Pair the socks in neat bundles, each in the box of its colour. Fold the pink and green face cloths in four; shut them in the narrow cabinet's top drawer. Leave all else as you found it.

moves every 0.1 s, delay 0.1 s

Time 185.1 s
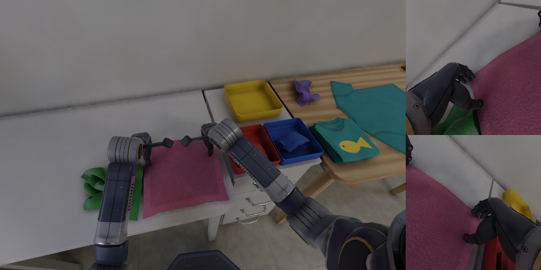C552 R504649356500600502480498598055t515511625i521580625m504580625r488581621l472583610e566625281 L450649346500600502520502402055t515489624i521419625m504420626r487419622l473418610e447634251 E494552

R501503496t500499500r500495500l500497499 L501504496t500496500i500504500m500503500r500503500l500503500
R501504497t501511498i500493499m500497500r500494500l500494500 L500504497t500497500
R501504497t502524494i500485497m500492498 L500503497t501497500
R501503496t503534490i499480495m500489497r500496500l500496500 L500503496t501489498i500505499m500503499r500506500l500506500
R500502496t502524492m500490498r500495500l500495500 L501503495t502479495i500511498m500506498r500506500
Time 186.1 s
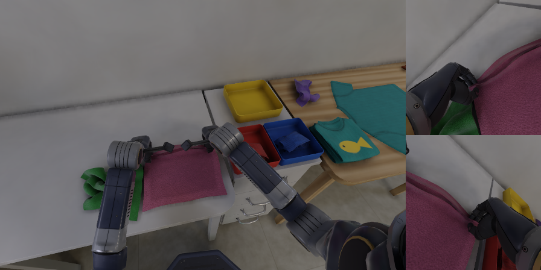C552 R505649353499600503480497598009t516537621i520560624m504562624r488560621l472562609e566627277 L451649343500600503520503402010t516462621i521438624m504436623r487437622l472434610e447634247 E494552

Rt499495502i500499501 Lt499506502i500499501
Rr500498500 Lt500505502m500500501r500502500
Rr500498500l500499500 Lt500505502l500501500
Rl500499500 L500502499r500501500l500501500
Rt500497501m500499501 Lm500501501r500501500l500502500
Rt500504499i500496499m500497500r500499500 Lt500496499i500503500m500503500r500502500
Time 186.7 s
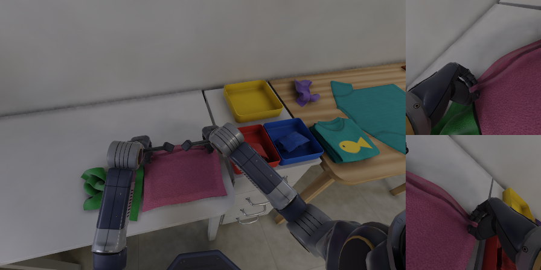C552 R505649353499600503480497598011t515533623i521559625m504561625r488556621l472557609e566627277 L451649343500600503520503402016t515468623i521438624m504436625r487440622l472438610e447634247 E494552

R500502498t501515495i500490497m500494498l501499500 L500503498t501484495i500509498m500506498
Rt503527489i499484494m501491497r500499500 Lt503473489i499515495m500509497l500501500
R500502498t503528487i499484493m501492496r500498500l500498500 L500502498t503474488i499515494m500508497r500501500l500502500
R500502497t503527487i499484493m500492497 L500502497t503476488i499515494m500508497r500502500
Rt503527487i500483493m500492497r500498500l500498500 L500502497t504476488l500502500
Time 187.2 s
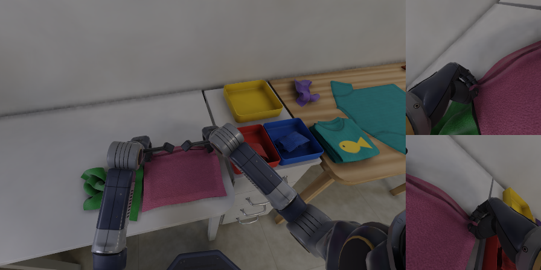C552 R505649353499600503480497598004t516538622i520556624m504557624r488554622l472556609e566627277 L451649343500600503520503402004t515460621i520441624m504441624r487442622l472441610e446634247 E494552

R501502498m500491497 Lt504476488i500516494m500508497r500502500
R501502498t504528487i501482493r500498500l500498500 Lt504475488r500502500l501502500
Ri500481492m501490496r500498500l500498500 Li499517494m500509497
Rt503529486r500498500l500498500 Lr500502500
Ri494482493r500498500l500498500 Lt503474488i498518494m501509497l500501500
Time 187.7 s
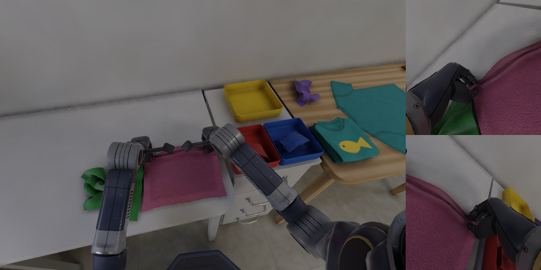C552 R505649353499600503480497598002t518538623i527554625m504556625r488551622l472553609e566627277 L451649343500600503520503402003t516460622i521442624m504442624r487445622l473443610e446634246 E494552

Ri492484494m500489496 L500502498t504473487i499518493m501509497r500502500l500502500
Rt502530486i494483493 Li499518493m501510497
Rt504531485i498481491m501489496r500499500l500499500 Lt504472486i499519492m500510496r500502500l500502500
R500500498i497480491r500498500l500498500 L500500498
R501497498 L500497498i501520492m501510496
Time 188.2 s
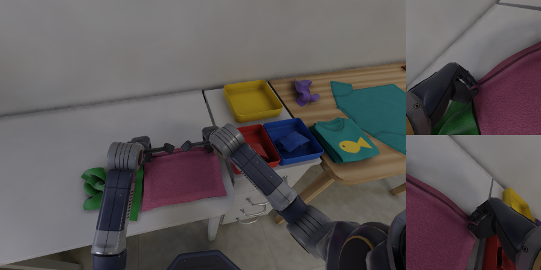C552 R505649352499600503480497598002t515538623i520555625m504555625r488549622l472551609e566627277 L451649343500600503520503402003t514460622i518442625m504443625r487448622l473446610e446634246 E494552

R501492497t504532484m501489495 L500492498
R501487497 L500486496t506471486l500501500
R501485496i500479491e503496507 L500484495r500501500
R501484494m500489495e503496507 L501485494i503520492
R502486493e502497504 L501486493t505470485m500510495l500501500
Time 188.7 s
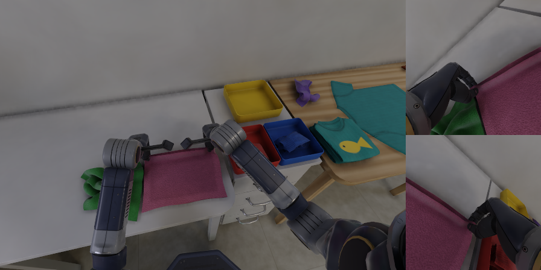C552 R506643351500600502480498598002t516537623i520554626m505554625r488548622l472549609e566626278 L451643341500600503520503402002t514460623i517442625m504444625r487449622l472447610e447634248 E494552

R501487492t504533484r500499500e501498503 L501487492m500511495r500501500
R501488492m501489495 L502488492t503470485
R502490492 L502490492
R502492494t504534483i499478490 L501492494
R501494495m500488494 L501495495l500501500
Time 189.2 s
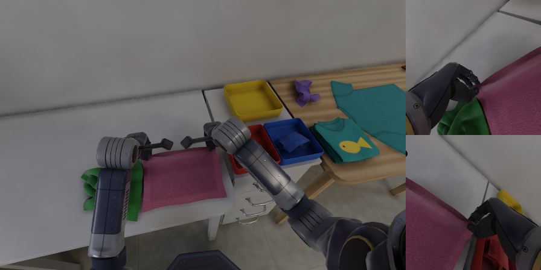C552 R506637347499600502480498598002t516537624i521554626m505554626r488547622l472549609e567626279 L452637337500600503520503402001t516460623i526444625m504443625r487450622l472448610e447634249 E494552

L501497497r500501500
Lm501512495
hold
hold
R500502502 L499502502t503469484i493518492
R499504505 L498505505
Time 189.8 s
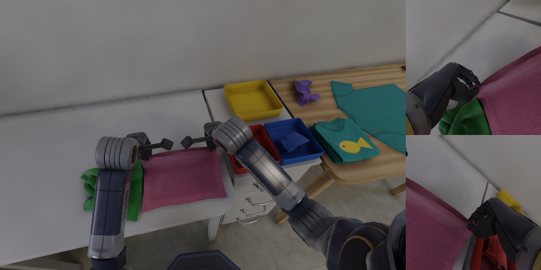C552 R506636346500600502480498598002t515537624i519554626m502554625r488547622l472549609e567626280 L452636336500600503520503402001t516460623i526445625m505444626r487451622l472449610e447634249 E494552

R498507507 L498508507i496520492
R498510509 L497510509i502521491
R499512509 L497511509
R499512508 L498512508m500513494r500501500l500501500
R499513506 L499513506
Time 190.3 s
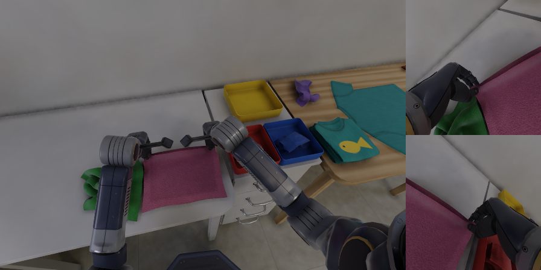C552 R506641350500600502480498598002t515537624i519554626m502554625r488547622l472549609e567625280 L451641341500600502520502402001t515460623i523444626m505443626r487451622l472449610e447634250 E494552

R498513505 L499513505
R499512504 L499512504
R499511503 L499511503t505469484i497521491
R500509501 L499510501
R500506500 L499506500
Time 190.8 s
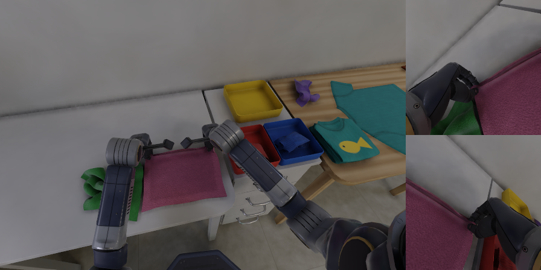C552 R505648354500600502480498598002t515537624i519554626m502554625r488547622l472549609e566626279 L451648344500600502520503402001t514460623i521444626m503444626r487452622l472450610e447634249 E494552

R500503500 L499505499t507469484
hold
hold
R500503501t504533484m502489495r500501500 L498504500t507469485i502521491m502512494
R500503502t502520492i501491496m502499498r499510502l497508502 L498504501t506483493i502510496m501502497r499491502l498492502
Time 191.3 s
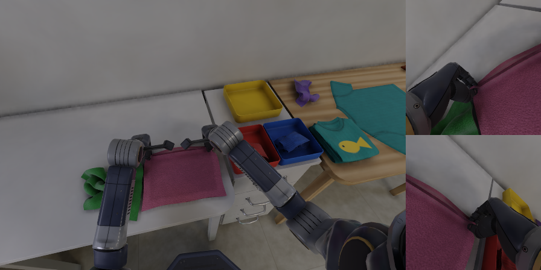C552 R504649354499600503480497598002t515537624i519554626m502554625r488547622l472549609e566626279 L451648345500600503520503402001t512460623i518444626m503444626r487452622l472450610e446634249 E494552

R500503503t500492501i502515501m501518501r498524503l497522503 L498504502t503512501i503487500m501489499r499476502l498478503
R499503503t500473500i501526500m501531500r499532501l500532501 L499504503t502532502i502472500m501476500r498467501l500468500
R499502503t499468500i500530499m501527499r500529498 L499503503t503536502i501473500m501473499r500472499
R499502502t500469499i499526498m501522499r502517497l502516498 L499503502t502535500i500481499r502485498l501487498
R500502501t500478498i499518497m501514498r501508498l502509498 L500504500t502527498i500493499m500492499r502493498l501491498
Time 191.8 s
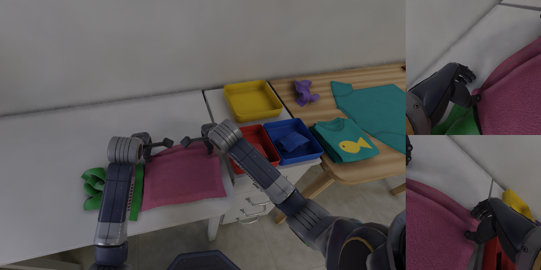C552 R504649356500600502480497598053t515513624i521581626m504582625r486582623l471582611e566626280 L450648347500600503520503402050t515483624i521417626m504418626r486417623l471418611e447634250 E494552

R500502501t500486498i500511498m500509499 L500504500t501521497i500498500
R499502502t500495500i500502500m500504500r500499500l501501499 L500504500
R499501502t500512502i500490502m500495501r500495500l501496500 L500503501t501506499i500501500
R499501502t501527501i500482502m500490501 L500502501t500501500
R499501502t502540497i500479500m500487500 L500502501t500497501
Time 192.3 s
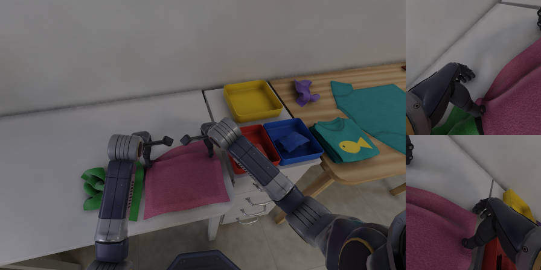C552 R504649357500600502480498598072t515502624i520587625m504590625r487583621l473585610e566625282 L450649348500600502520502402077t516505622i521414626m504414625r487413622l472411609e447633252 E494552

R499502503t501500500i501500500m499500500r500504500l500504500 L499502502t500494501
R499502503t501506499i500493499m500493500r500496500l500496499 L499502503t500492501
R499501503t501509498i500488498m500489499r500487500l500486499 L499502503t500491501
R499502502t500510499i500488499m500490500e502498503 L500502503t499491501
R499502502t500504500i500496500m500495500r500491500l500492500 L500503503t499492500
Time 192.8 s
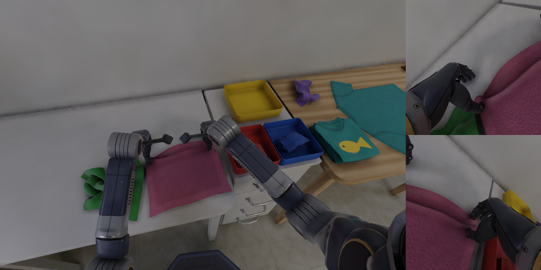C552 R504649359500600502480498598025t516530622i521566624m504574624r487572622l473573609e566624284 L449649350500600502520502402068t516496623i521414625m504414625r487413622l472411609e447633254 E494552

R500501502i500499501m500497501r500494500l500494500 L499503502t499494500
R500501503t499497501m500497500r500495500 L499503502t500495500
R499501503t499497501r500495500l500496500 L499503503t500496500
R499501503m500498500r500496500l500497500 L499503503t500496501
R500502503 L499503503t500496501
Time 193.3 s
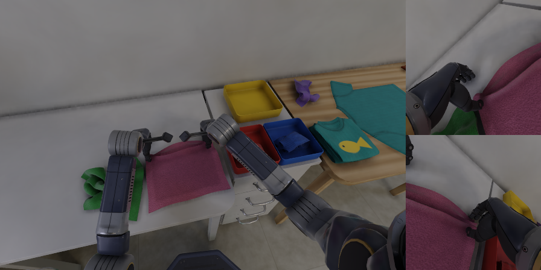C552 R503649361500600502480498598027t515526624i521565625m504570625r487564622l473567609e566623285 L449649351500600502520502402063t515492623i521414625m504414625r487413622l472411609e447633255 E494552

Rt500499500l500498500
R500502500m500499500r500499500 Lt500495501
hold
hold
R500495500 L500497499t500495500
R500489499 L500491499
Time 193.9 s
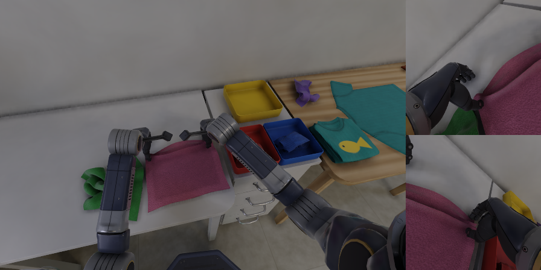C552 R503649362500600502480498598027t516525624i521565625m504569625r487562622l473564609e566623286 L449648352500600502520502402063t515492624i521414625m504414625r487413622l472411609e447633256 E494552

R499487498 L501489498
R500488495 L502489495t500500501
R502491489t500496500i500507500m500504500r500510500l500510500 L502491489t500503500
R504495483t500488500i500516500m500512500r500517500l499516501 L503494483t500504500
R504497477t500483500i500520500m500516500r500522500l499519501 L504496477
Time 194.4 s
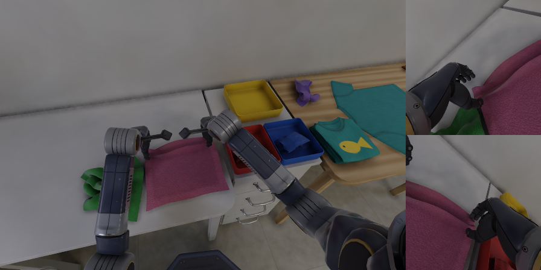C552 R504643358499600502480498598032t515523624i521569625m504571625r487568622l472570609e566623286 L449644348500600503520503402061t515490625i521414625m504414625r487413622l472411609e447633255 E494552

R506497473m500513500l501512500 L504497472
R506498471t500493500r500508500e502510478 L504498471
R505499472r500503500l501504499e502509478 L504498473
R505499478 L504499478
R503499484500500500500 L503500483
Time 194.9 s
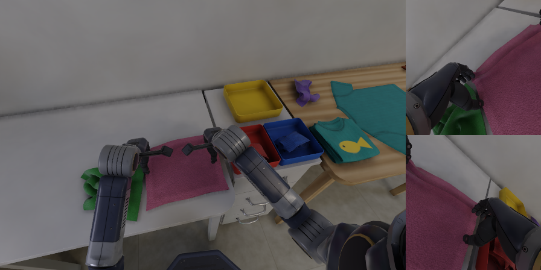C552 R507642344499600503480497598064t515507624i521586625m504586625r487586622l473587610e567628274 L451642334500600503520503402063t515492624i521414625m504414625r487413622l472411609e446634244 E494552

R502500491 L501500491
L500500497
hold
hold
R500501501 L502501499
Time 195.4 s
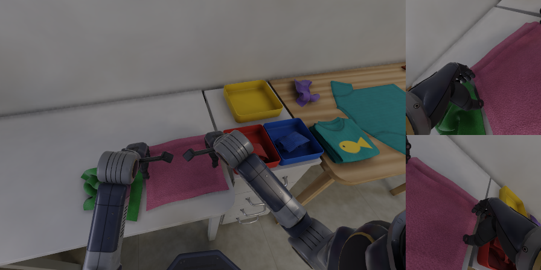C552 R507642341499600503480497598064t515507624i521586625m504586625r487587622l473589609e566630269 L452642331500600503520503402063t515492624i521414625m504414625r487413622l472411609e446634240 E494552

R501502504500499500500 L503502499500499500500
R502503506500498500500 L505503499500498500500
R502504508500498500500 L506504500500498500500
R501505507500498500500 L505505500500498500500
R501506504500498500500 L503506499500497500500
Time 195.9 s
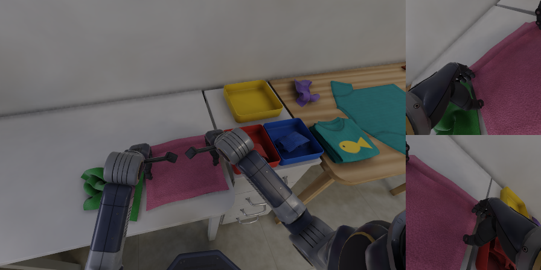C552 R508644344499600502477498597064t515507624i521586625m504586625r487587622l473589609e566629271 L454644331499600502523502403063t515492624i521414625m504414625r487413622l472411609e445634239 E494552

R501506501501498500500 L502507499
R500507500 L501507499
R500507500 L500507499
R500507499 L500506499
R500505499 L500505499
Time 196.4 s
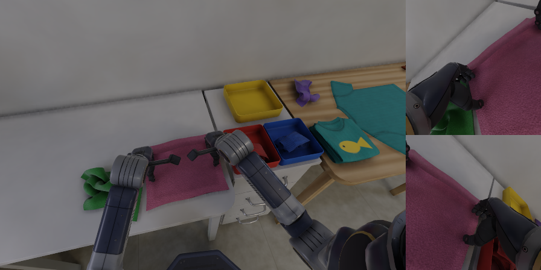C552 R508648345500600503475497597064t515507624i521586625m504586625r487587622l473589609e566630269 L455648331499600502525502403063t515492624i521414625m504414625r487413622l472411609e445634237 E494552

R500503499 L500504499
R500503499
Rt500500501
hold
hold
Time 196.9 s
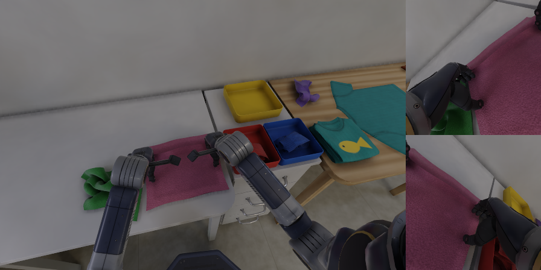C552 R508649346499600503475497597064t515508624i521586625m504586625r487587622l473589609e566630268 L455649331500600502525503403064t515492624i521414625m504414625r487413622l472411609e445634237 E494552

Rt500505500i500494500m500495500r500495500l500495500 Lt500495500i500505500m500505500r500505500l501505500
Rt500504500
Ri500494500m500495500r500495500l500496500 Li500505500m500505500r500505500l500504500
Rt500505500i500495500m500495500r500495500l500496500 Lt500495500i500505500m500505500r500505500l500504500
Ri500495500m500495500r500495500l500496500 Li500505500m500505500r500505500l500504500
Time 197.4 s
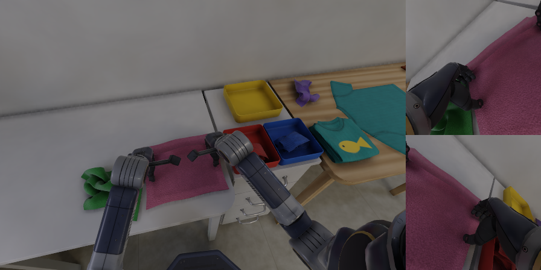C552 R508649346499600502475498597057t515509624i521580625m504581625r487581622l473583609e566630269 L455649332500600502525502403057t515491624i521419625m504419625r488418622l473416609e445634238 E494552

Ri500495500m500495500r500495500l500496500 Lt501495500i500505500m500505500r500505500l500504500
Rt500505500i500495500m500495500r500495500l500496500 Lt501495500i500505500m500505500r500505500l500504500
Rt500505500i500496500m500495500r500495500l500496500 Lt501495500i500505500m500505500r500505500l500504500
Rt500506500i500496500m500495500r500495500l500496500 Lt500495500i500505500m500505500r500505500l500504500
Ri500496500m500495500r500495500l500496500 Lt500494500i500505500m500505500r500505500l500504500
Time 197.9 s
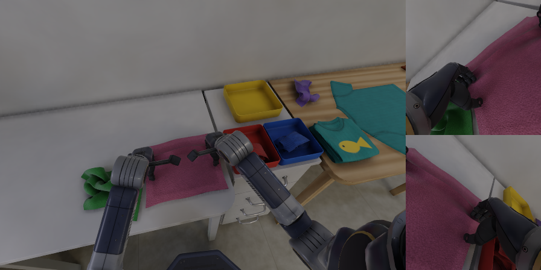C552 R508649346499600502475498597048t515511624i521573625m504574625r487573622l473576609e566630269 L455649332500600503525503403046t515487624i521426626m504426625r488427622l473423609e445634237 E494552

Rt500506500i500496500m500495500r500495500l500496500 Li500506500m500505500r500505500l500504500
Rt501506500i500496500m500496500r500494500l500496500 Lt501494500i500506500m500505500r500505500l500504500
Rt501507500i500496500m500496500r500494500l500496500 Li500506500m500505500r500505500l500505500
Ri500496500m500496500r500494500l500495500 Lt501494500i500506500m500505500r500505500l500505500
Rt500507500i500496500m500496500r500494500l500495500 Lt500494500i500506500m500505500r500505500l500505500
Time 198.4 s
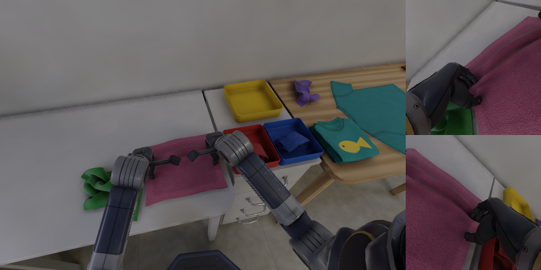C552 R508649346499600503475497597037t515515624i521567625m504567625r487565622l472570609e566630268 L455649332500600503525503403033t515482624i521434626m504434625r488434622l472430609e445634237 E494552

Rt500507500i500496500m500496500r500494500l500495500 Lt500494500i500506500m500505500r500505500l500505500
R500503499500500500500t500507500i500496500m500496500r500494500l500494500 Lt500494500i500506500m500505500r500505500l500505500
Rt501507500i500496500m500496500r500494500l500494500 Lt500494500i500506500m500505500r500505500l500506500
R500503500t501507500i500496500m500496500r500494500l500494500 Lt500494500i500506500m500505500r500505500l500506500
Rt501507500i500495500m500496500r500494500l500494500 Lt500493500i500507500m500505500r500505500l500506500
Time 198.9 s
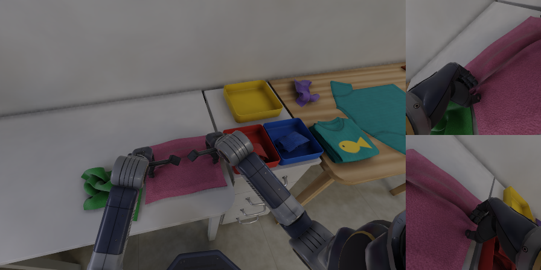C552 R508649346499600502475498597023t515522625i521561625m504560625r487554622l472560610e566630269 L455649332500600503525503403017t515475625i521444626m504443625r488443622l472440609e445634237 E494552

Rt500508500i500495500m500496500r500494500l500494500 Lt500493500i500507499m500505500r500505500l500506500
Rt500508500i500495500m500496500r500494499l500494500 Lt500492500i500508498m500505500r500506500l500506500
Rt500508500i500495500m500496500l501494500 Lt500492499m500505500r500506500l500506500
Rt500508499i500495500m500495500l501495500 Lt500496499i500502499m500505500r500505500l501506500
Rt500508499i500494499m500495500 Lm500506500
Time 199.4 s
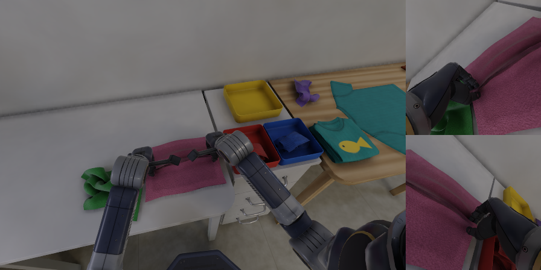C552 R508649346499600502475497597010t514529625i521554626m504555625r487547621l472552610e566630269 L455649332500600503525503403007t515471625i522449626m504448626r487451622l472448610e445634238 E494552

Rt501504499i500494499m500495500 Lt501482495i499508497m500503498
Ri500494499m500494500 Lt503469490i498515494m500506496
Rm500494499 Lt505460483i497520491m501508494
Rt502519495i499492497m500496497 Lt504462482i496520490
Rt503532489i498487494m500494495 Lt504462482i495520490m501511494
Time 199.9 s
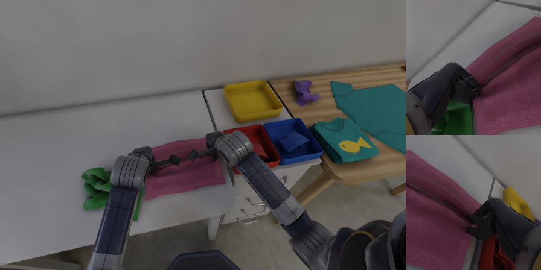C552 R508649346499600503475497597006t515528625i521549625m504550626r487547621l473549610e566630268 L455649332500600503525503403002t516467625i523450626m504449626r487453622l473451610e445634237 E494552

Rt505542482i498482491m501491494 Li496521489
hold
Ri501481491m501490495
Rt505539482
hold
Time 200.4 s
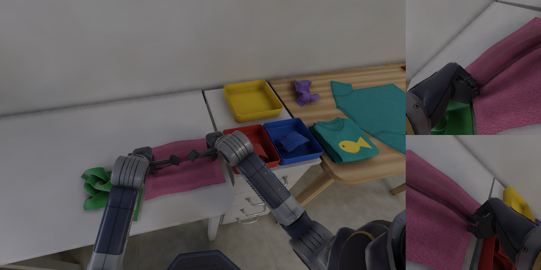C552 R508649346499600503475497597003t515533625i520550626m503551625r487547621l473549610e566630268 L455649332500600503525503403002t515466625i522450626m504449626r487453622l473451610e445634237 E494552

Ri498479490m502488495
Rt505539482
R500501500m502488494 L499501499
R499496499t505540481 L499497499
R499489499i497478489m502488494 L499490499
R500482499t504540481 L500482499
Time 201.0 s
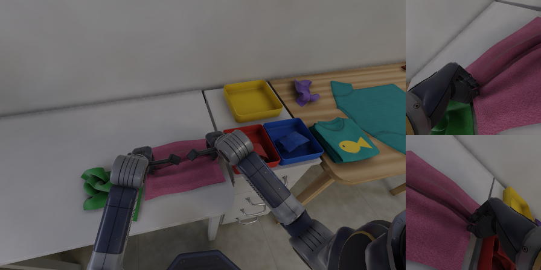C552 R508647345500600502475498597002t516533625i522550626m501550626r487547621l473549610e566630269 L455648331499600502525502403002t515466625i522449626m504449626r487453622l473451610e445634237 E494552

R501478498500501500500 L500478499500501500500
R501478497499502500500e505492519 L499478500499502500500
R501478496498503500500 L498478501499503500500
R502478496498503499500 L499478502499503500500
R501478496499502499500 L499478501499502499500
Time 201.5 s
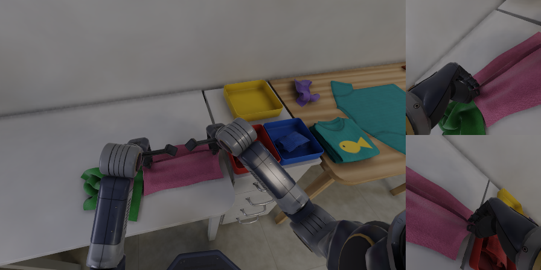C552 R509636344500600501479499598002t515534625i521551626m502550626r487547621l473549610e568626277 L455636332500600501521501402001t515466625i522449626m503449626r487453622l473451610e446634245 E494552

R501479497 L499478500
R501478498 L500478499
R501478499 L500478499
R500480499 L500480499
R500482499 L500482499
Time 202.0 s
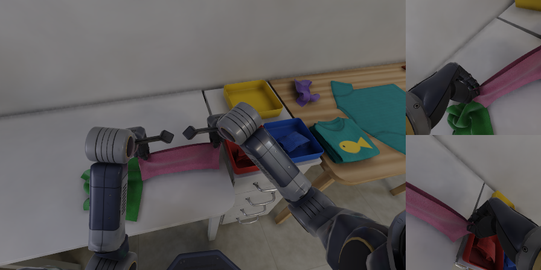C552 R509624343500600500480500598002t515534625i521551626m502550626r487547621l473549610e568622286 L454624332501600501520500402001t515466625i522449626m504449626r487453622l473451610e448632256 E494552

R500486499 L500486499
R500490499 L500490499
R500493499 L499493499
hold
R500499499
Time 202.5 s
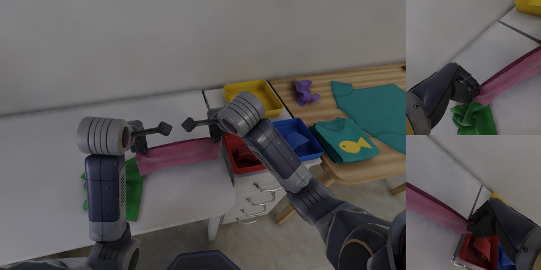C552 R509618343500600500480500598002t515534625i521551626m502550626r487547621l473549610e567618291 L454618332500600500520500402001t515466625i522449626m504449626r487453622l473451610e449630263 E494552

hold
hold
hold
hold
hold
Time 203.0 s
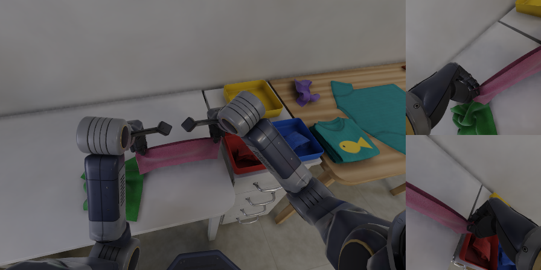C552 R509618343500600500480500598002t515534625i521551626m502550626r487547621l473549610e567618292 L454618332500600500520500402001t515466625i522449626m504449626r487453622l473451610e449630263 E494552

hold
hold
hold
L500499499
hold
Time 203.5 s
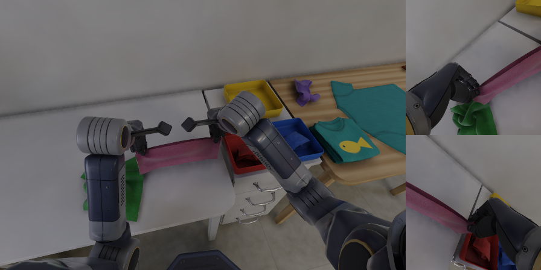C552 R509618343500600500480500598002t515534625i521551626m502550626r487547621l473549610e567618292 L454618332500600500520500402001t515466625i522449626m504449626r487453622l473451610e449630263 E494552

hold
hold
hold
hold
hold
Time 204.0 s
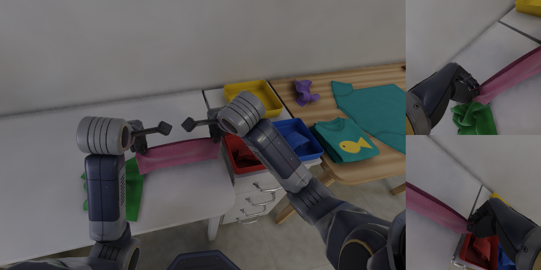C552 R509618343500600500480500598002t515534625i521551626m502550626r487547621l473549610e567618292 L454618332500600500520500402001t515466625i522449626m504449626r487453622l473451610e449630263 E494552

hold
hold
hold
hold
hold
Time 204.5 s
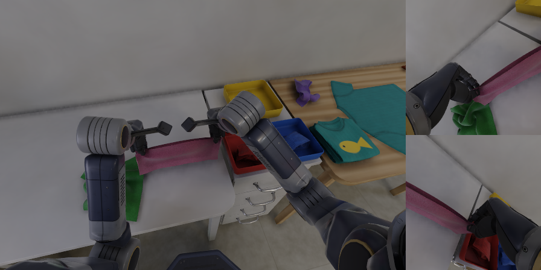C552 R509618343500600500480500598002t515534625i521551626m502550626r487547621l473549610e567618292 L454618332500600500520500402001t515466625i522449626m504449626r487453622l473451610e449630263 E494552

hold
hold
hold
hold
hold
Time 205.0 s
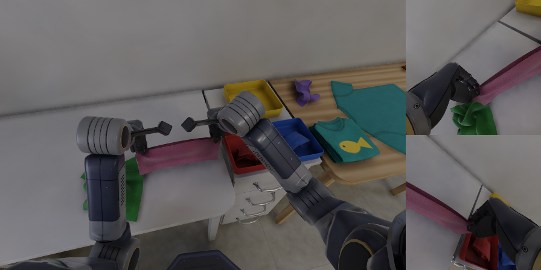C552 R509618343500600500480500598002t515534625i521551626m502550626r487547621l473549610e567618292 L454618332500600500520500402001t515466625i522449626m504449626r487453622l473451610e449630263 E494552

hold
R499499503 L499500504
R498499508 L498500509
R497500514e501493508 L497499514
R497500518e501492510 L496499518
R496499520e499492510 L495500519
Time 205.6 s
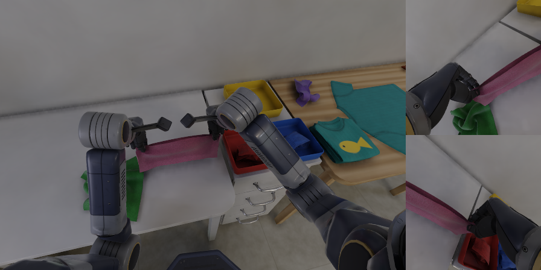C552 R508618347500600500480500598002t515534625i521551626m502550626r487547621l473549610e567617294 L454618336500600500520500402001t515466625i522449626m504449626r487453622l473451610e449629266 E494552

R496499519e497492510 L495500519
R496499516 L496499516
R497500513 L497499513
R498499510 L498499510
R499499507 L498499507
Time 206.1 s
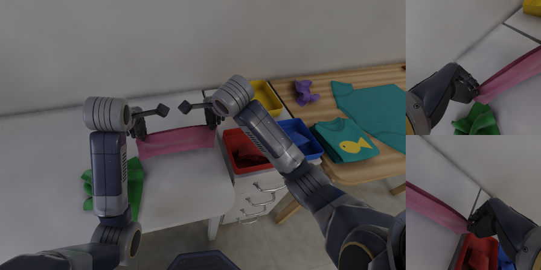C552 R506618357500600500480500598002t515534625i521551626m502550626r487547621l473549610e566613298 L452618346500600500520500402001t515466625i522449626m504449626r487453622l473451610e449627272 E494552

hold
R500499500
L500499499
hold
hold
